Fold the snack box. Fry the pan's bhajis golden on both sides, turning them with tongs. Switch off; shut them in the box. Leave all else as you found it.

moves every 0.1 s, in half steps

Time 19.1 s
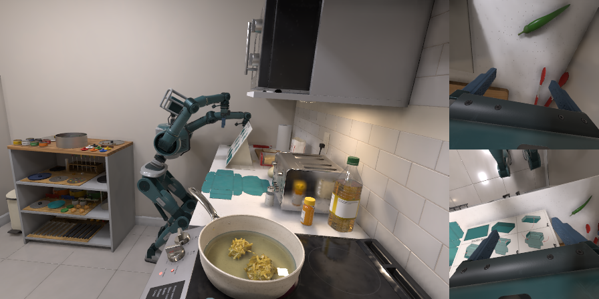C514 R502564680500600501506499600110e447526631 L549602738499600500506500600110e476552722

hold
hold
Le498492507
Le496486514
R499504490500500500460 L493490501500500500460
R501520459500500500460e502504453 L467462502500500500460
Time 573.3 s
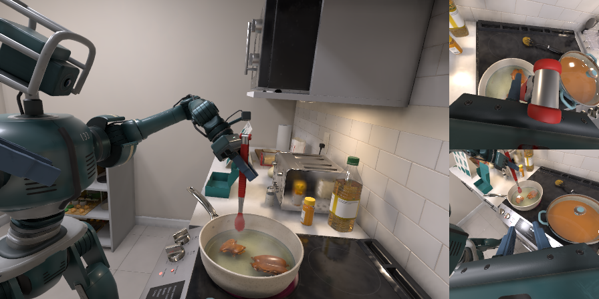C514 R450529313555561557572500431036e355528265 L523555389563570467461491408013e469518481

hold
hold
hold
hold
hold
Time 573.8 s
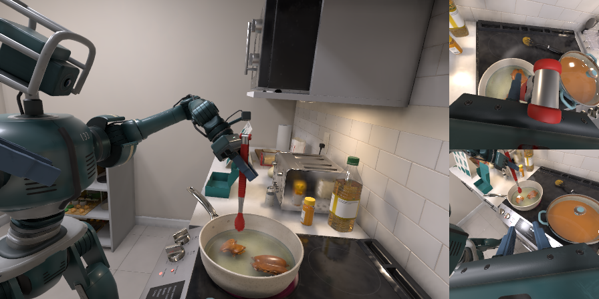C514 R450529313555561557572500431036e355528265 L523555389563570467461491408013e469518481

hold
hold
hold
hold
hold
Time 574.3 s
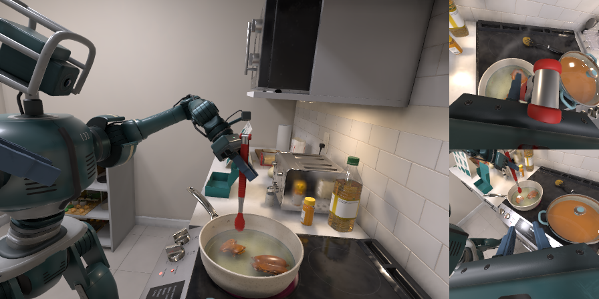C514 R450529313555561557572500431036e355528265 L523555389563570467461491408013e469518481

hold
hold
hold
hold
hold
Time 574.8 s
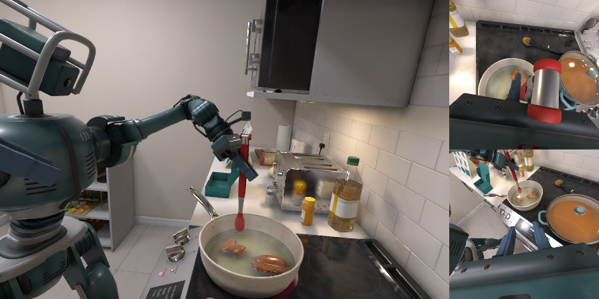C514 R450529313555561557572500431036e355528265 L523555389563570467461491408013e469518481

hold
hold
hold
hold
hold
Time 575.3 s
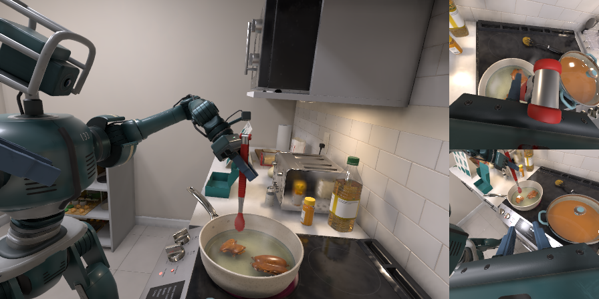C514 R450529313555561557572500431036e355528265 L523555389563570467461491408013e469518481

hold
hold
hold
hold
hold
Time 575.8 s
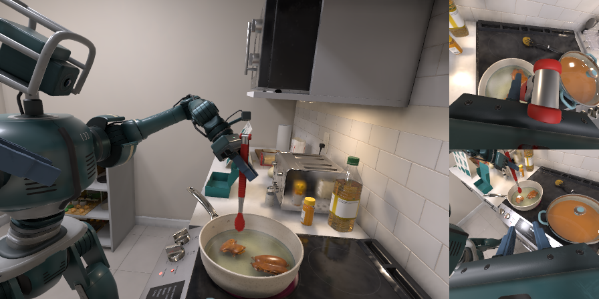C514 R450529313555561557572500431036e355528265 L523555389563570467461491408013e469518481

hold
hold
hold
hold
hold
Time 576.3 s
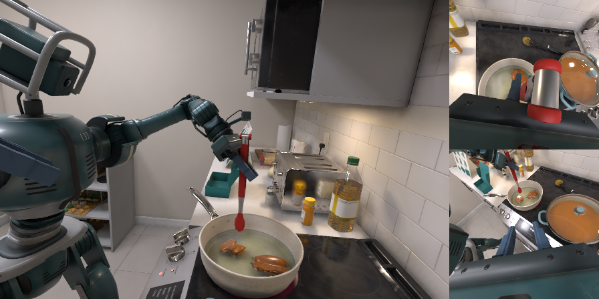C514 R450529313555561557572500431036e355528265 L523555389563570467461491408013e469518481

hold
hold
hold
hold
hold
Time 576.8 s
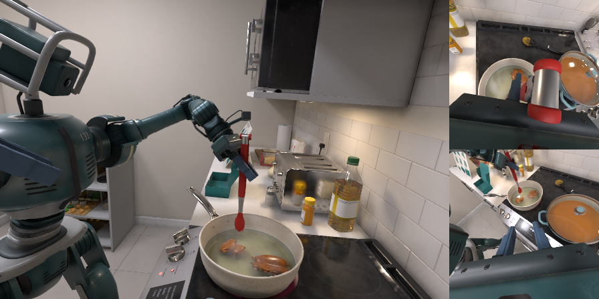C514 R450529313555561557572500431036e355528265 L523555389563570467461491408013e469518481

hold
hold
hold
hold
hold
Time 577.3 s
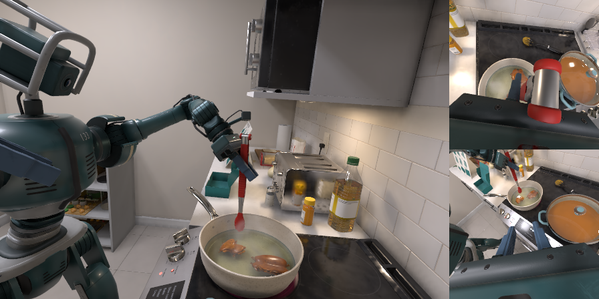C514 R450529313555561557572500431036e355528265 L523556389563570467461491408013e469518481

hold
hold
hold
hold
hold
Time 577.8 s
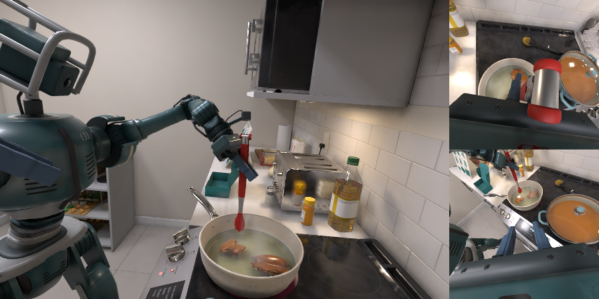C514 R450529313555561557572500431036e355528265 L523555389563570467461491408013e469518481

hold
hold
hold
hold
R499500498 L500500497 B500500501
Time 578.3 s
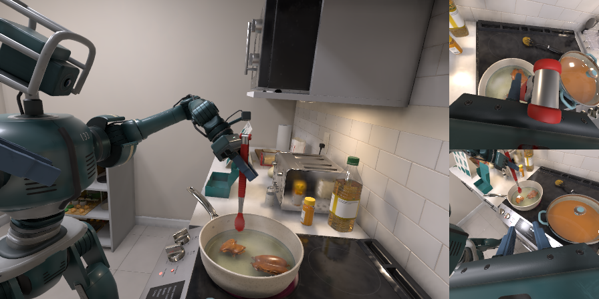C514 R450529313555561557572500431036e355528265 L523555389563570467461491408013e469518481

R499500496 L502500490 B499500503
R498500491500502500500 L505500485500502500500 B497500506
R498500489500504500500 L506498479500504500500 B495500509
R495498486500506500500 L506498473500506500500 B494499511
R496498480500506500500 L511498467500506500500 B493499514
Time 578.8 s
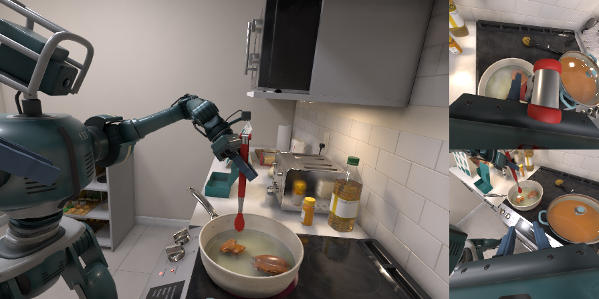C514 R449529313555561557572500431036e355529265 L523556389563570467461491408013e467518480

R496500477500506500500 L514500461500506500500 B492499516
R495500476500508500500 L516500457500508500500 B491499518
R495500476500508500500 L514498453500508500500 B490499520
R493500471500508500500 L513498448500510500500 B490499522
R495500470500510500500 L516498446500510500500 B489499523
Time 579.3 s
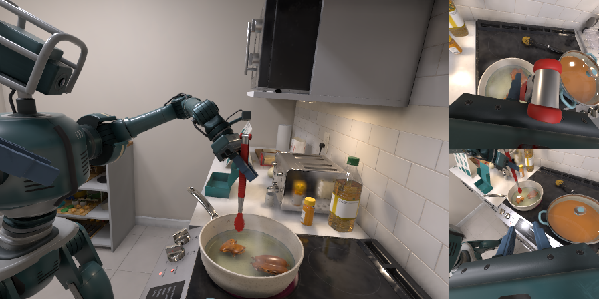C514 R450529313555561557572500431036e357532265 L523556389563570467461492408013e461517477

R494500468500510500500 L519500446500508500500 B489498523
R494500468500510500500 L518498444499508498500e514496453 B489498524
R494500468500510500500 L515496444499510498500e513496454 B489498524
R493500471500508500500 L518500447500510500500 B489499523
R493500471498508501500 L517500450500510500500 B489499522
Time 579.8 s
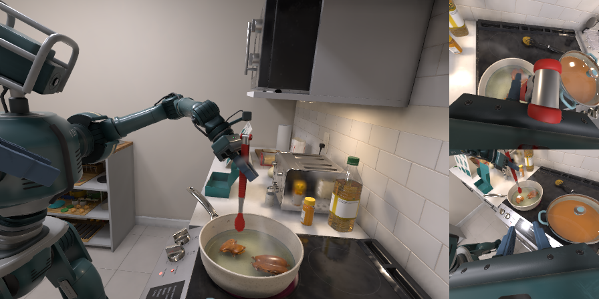C514 R450529313554561558573500431036e359536265 L523556389563570467461491408013e453518474

R495498473500508500500 L516498451499508498500 B490499521
R495500473500508500500 L513498454500508500500 B490499520
R495500476500508500500 L511500458500506500500 B491499518
R496500480500506500500 L511498464500506500500 B492499516
R497500484500506500500 L511500470500506500500 B494499513
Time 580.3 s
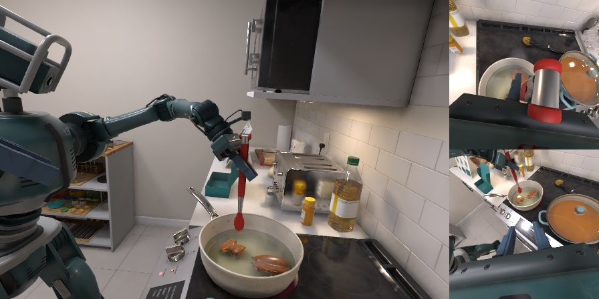C514 R449529313554561558573500431036e361538265 L523555389563570467461491408013e447519470

R498500486 L509500476 B495500510
R498500491500502500500 L507500483500502500500 B496500508
R499500496500502500500 L504498489 B498500505
R499500498
hold
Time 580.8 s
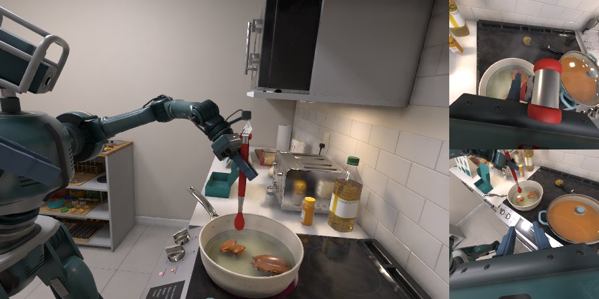C514 R450529313554561557572500431036e362539265 L523555389563570467462491408013e444520469

hold
hold
R500526537495504504506
R504554574491508508500
R504566592487510509500
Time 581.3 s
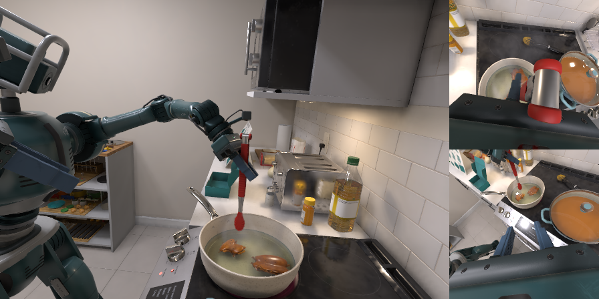C514 R450536323554566553570500428042e363539265 L523556389563570467462491408013e445520469

R504564592487510509500
R502564591488512508500
R502566591489512509500e543452513
R502564591489510509500
R502562591488510508500
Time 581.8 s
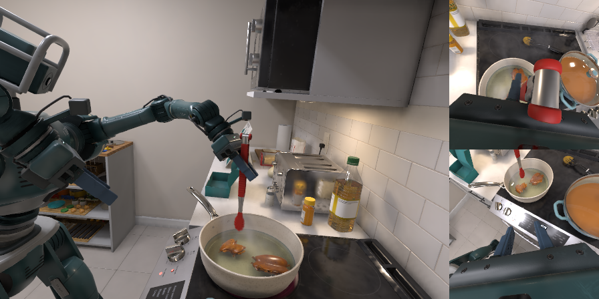C514 R451553347553576539563497422042e374528268 L523556389563570467462491408013e444520469

R502564591488510508500
R502564591489510509500
R504564592489510509500e597424574
R504564592489510509500e602430592
R502564591489510509500e601442606
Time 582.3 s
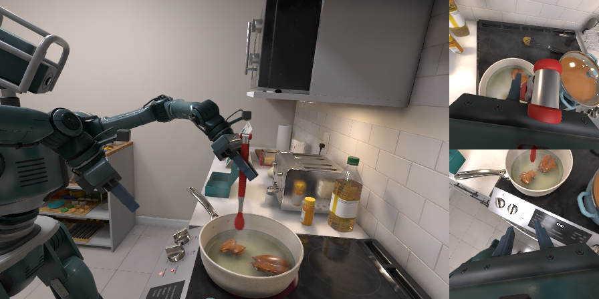C514 R451570371549583526556493417042e398509285 L523555389563570467462491408013e444520469

R504564590489510509500
R508564588489510509500
R515566587488510508500
R523566584488510508500e575508628
R529568581489510509500e564520625
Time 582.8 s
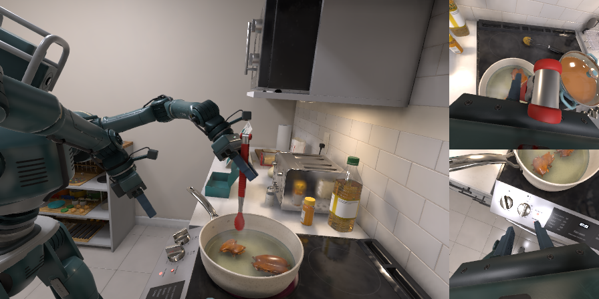C514 R455587394544589512549487414042e422505317 L523556389563570467462491408013e445520469

R530568580489512509500
R532568579489512509500
R532568579489510509500
R530564574489508509500
R520540547493506504500
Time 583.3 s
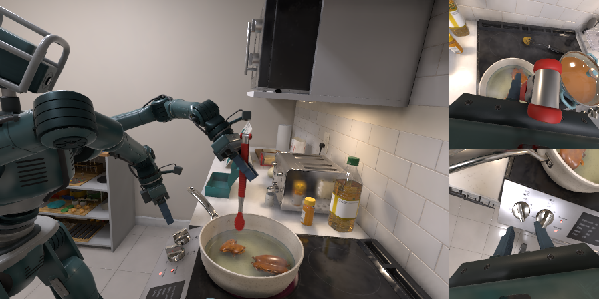C514 R463605414536593499542482411042e433517347 L523556389563570467462491408013e445520469

R507514517
R502498499500500500500
R502498496
hold
hold
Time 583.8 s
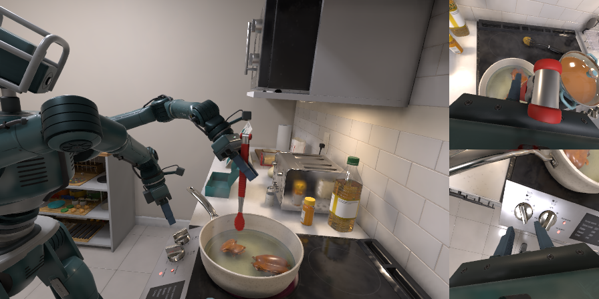C514 R464605414536593498542482411042e434519350 L523556389563570467462491408013e445520469

hold
hold
hold
hold
hold
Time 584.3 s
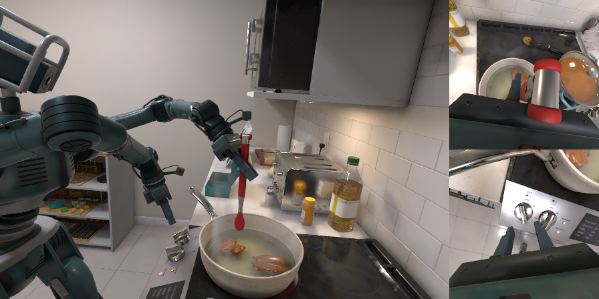C514 R464605414536593498542482411042e434519350 L523556389563570467462491408013e445520469

hold
hold
hold
hold
hold
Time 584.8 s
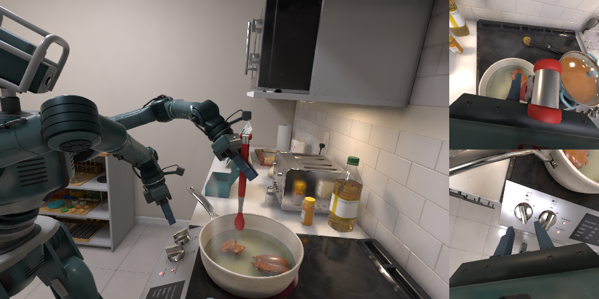C514 R464605414536593498542482411042e434519350 L523556389563570467462491408013e445520469

hold
hold
hold
hold
hold
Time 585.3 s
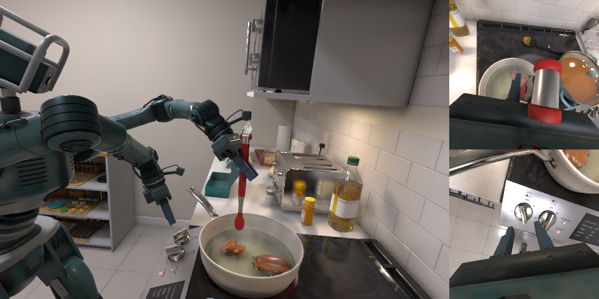C514 R464605414536593498542482411042e434519350 L523556389563570467462491408013e445520469

hold
hold
hold
hold
hold
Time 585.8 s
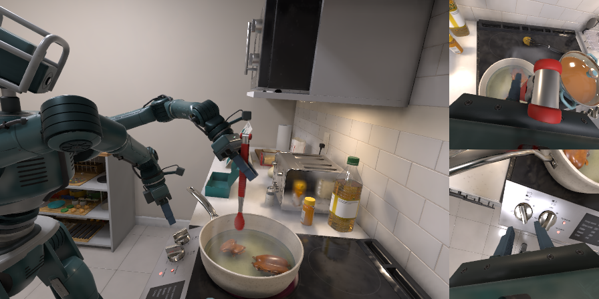C514 R464605414536593498542482411042e434519350 L523556389563570467462491408013e445520469

hold
hold
hold
hold
hold
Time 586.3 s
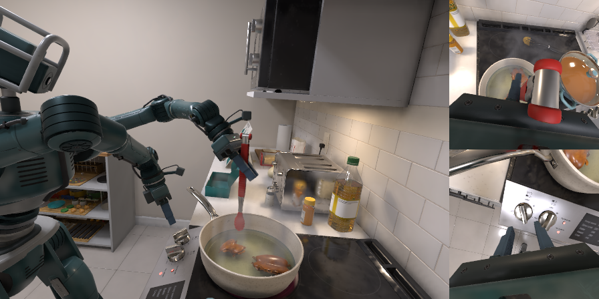C514 R464605414536593498542482411042e434519350 L523556389563570467462491408013e445520469

hold
hold
hold
hold
hold
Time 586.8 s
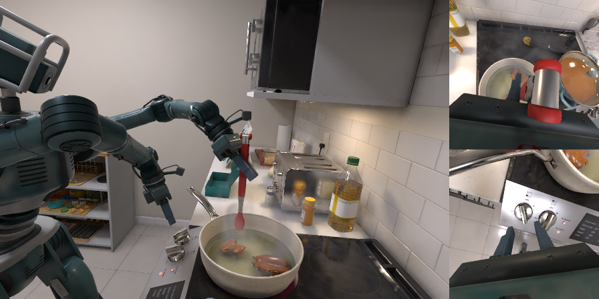C514 R464605414536593498542482411042e434519350 L523556389563570467462491408013e445520469

hold
R511520501
R523540501
R530552503
R527548503
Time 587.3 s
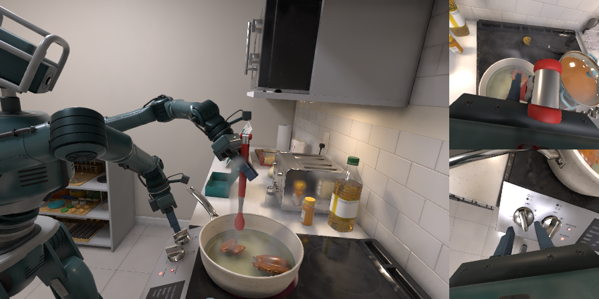C514 R468614415536593498542482411042e435524352 L523556389563570467462491408013e445520469

R521538503
R514524501
R507512502
hold
R500500500
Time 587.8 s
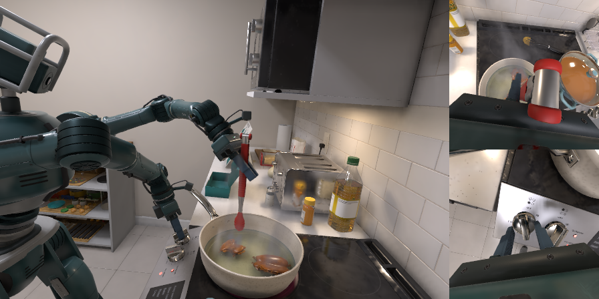C514 R471618415536593498542482411042e437529353 L523556389563570467462491408013e445520469

R499498498500500500467
hold
R500500500
hold
hold
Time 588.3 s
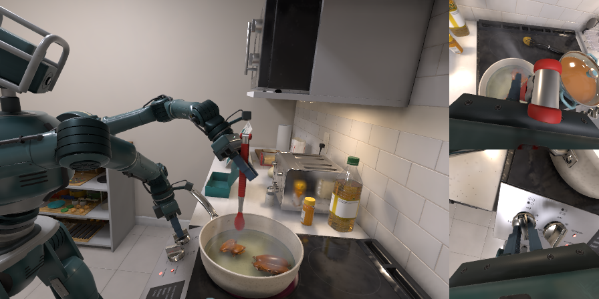C514 R471618415536593498542482411016e437529353 L523556389563570467462491408013e445520469

hold
R500500500497494500500
R500500500484462500500
R500500500472424501500
R500500500464406502500e497492505
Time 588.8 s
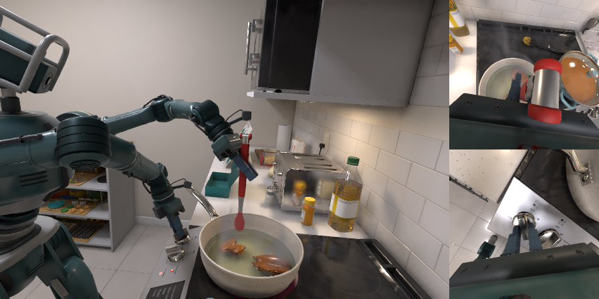C514 R471618415536593498570471435016e436528353 L523556389563570467462491408013e445520469

R498500501462402502500
R498500501462402502500
R498502501462402502500
R497502503462402502500e503508497
R497502503462402502500e506516492
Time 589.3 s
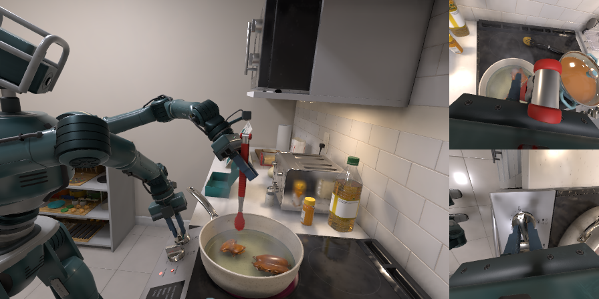C514 R471618415537593498590465524016e436528354 L523555389563570467462491408013e444520469

R497502503460402503500
R497502503460402503500
R496502501460402503500
R496502501461402505500
R494502502460402503500
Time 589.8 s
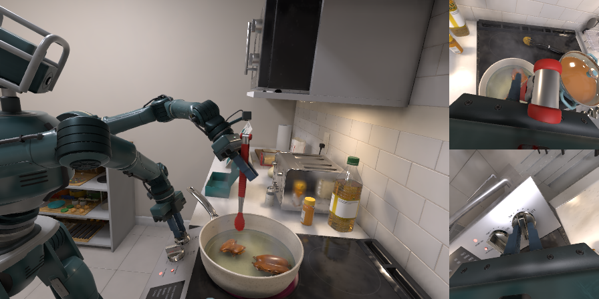C514 R471618415537593498535488593016e436528353 L523556389563570467462491408013e445520469

R493502501463408503500
R494504500476442503500
R494504500491478502520
hold
hold
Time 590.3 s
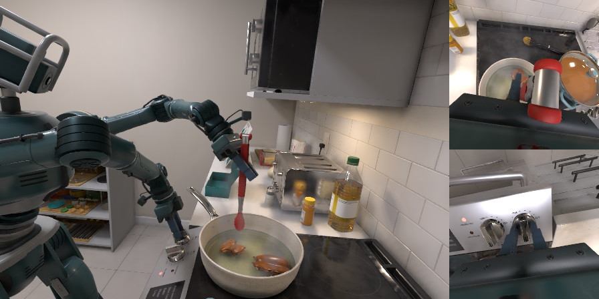C514 R471618415537593498501502600032e436528354 L523556389563570467462491408013e444520469

hold
R497496500
R490476501
R484456500
R479446500
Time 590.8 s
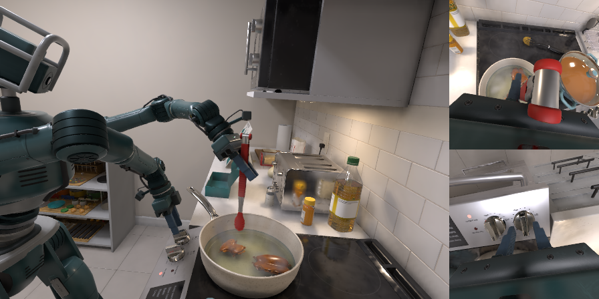C514 R468612415537593498501501600036e436525352 L523555389563570467462491408013e445520469

R479450500
R487468501
R496488501498500501500
hold
hold
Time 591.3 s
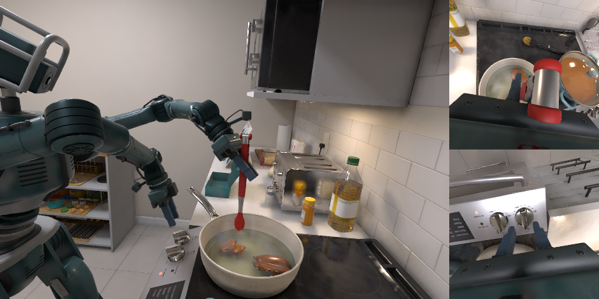C514 R466606415536593498501502600036e434521351 L523556389563570467462491408013e445520469

R489480481508512503500
R476458463519524507500e490466440
R470448454525532510500e485462422
R470450454525532510500e482468422
R470450454522532510500
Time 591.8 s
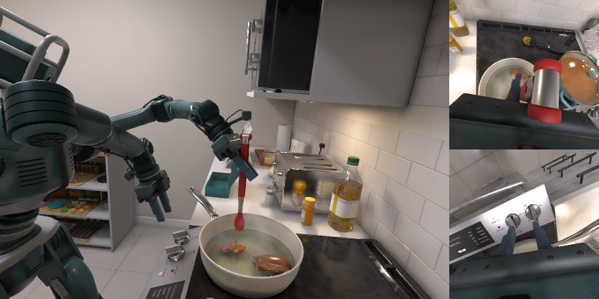C514 R460596406530595507524485596036e432514337 L523555389563570467462491408013e444520469

R470450454522530510500
R475450453525530510500
R478452450523532511500
R482454449522532510500
R485456447522532510500
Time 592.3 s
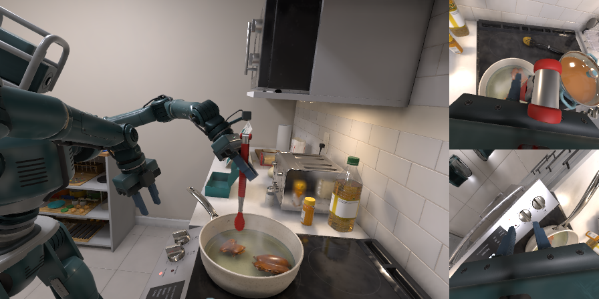C514 R454583393526595519552470580036e424509315 L523556389563570467462491408013e445520469

R490458443522530510500
R494458439523530511500e449506417
R497460439523532511500
R498460440524532509500
R498460440524530509500
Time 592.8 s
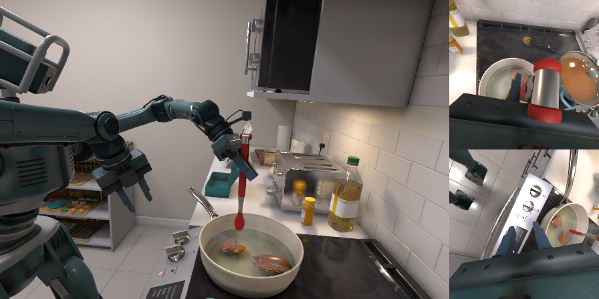C514 R452572377525591533574460554036e410512293 L523556389563570467462491408013e444520469

R497458439522530510500
R497458439522530510500
R497460439522530510500
R497460439522532510500e437524452
R497460439522532510500e438524459
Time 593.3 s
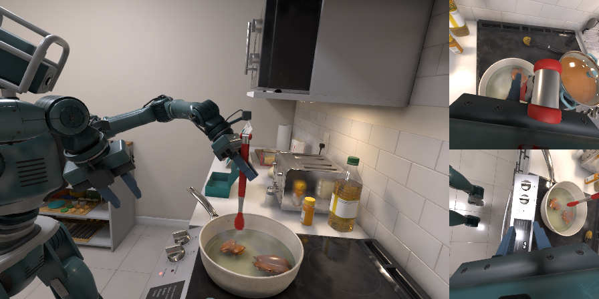C514 R452561361528585544589460522036e394519278 L523555389563570467462491408013e444520469

R497460439522530510500e439526463
R498460438524530509500
R498458438525532510500
R498458440523532511500
R497460442522530510500
